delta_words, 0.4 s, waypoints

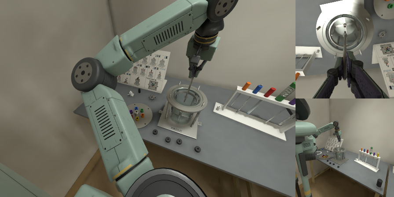R 198 248 408, 16 95 26, -85 0 53, 7. Base. Head 22 45. Camera 1350, 0 70 71, 100 0 0

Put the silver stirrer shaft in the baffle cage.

R right 1 down 61 near 1 tipaway 0 close 6 B500500500
